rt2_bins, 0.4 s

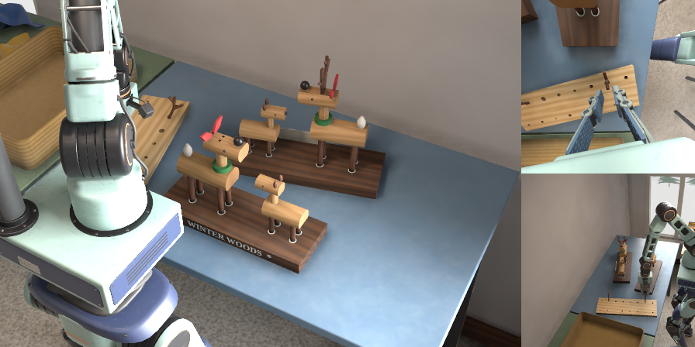R 296 215 123, -2 5 -100, -97 -26 0, 23. Base. Camera -602 -708 1208, 63 38 -68, 51 -86 -2

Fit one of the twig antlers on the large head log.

0 128 127 86 128 128 128 212 128 128 128
